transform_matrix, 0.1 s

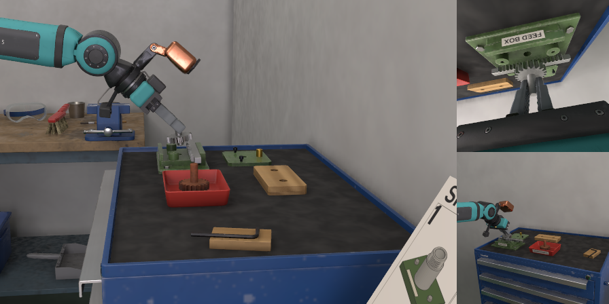R 706 -83 1045, 72 -5 -69, 6 100 -1, 13. Camera 494 -1310 1277, 25 94 -23, 97 -25 1
matrix: -0.693 0.059 0.719 0.706 0.037 0.998 -0.047 -0.083 -0.720 -0.006 -0.694 1.045; gripper: 0.013

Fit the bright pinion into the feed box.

matrix: -0.693 0.058 0.718 0.704 0.037 0.998 -0.045 -0.081 -0.720 -0.005 -0.694 1.033; gripper: 0.000
